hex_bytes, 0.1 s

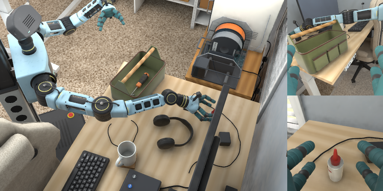R 321 1211 832, 92 37 -7, -8 0 -100, 61, tips 19 -37 131, 19 40 131, -19 42 131, -19 -40 131. L -180 1117 1346, 19 7 -98, -97 18 -17, 112, tips 19 66 131, 19 -66 131, -19 -66 131, -19 66 131. Camera 1298, 0 80 60, 100 0 0

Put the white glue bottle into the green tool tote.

79D8018348008008008AC8008348018008308018007DB8008007D0801800800800800800800000800800800800800800800800800800800800
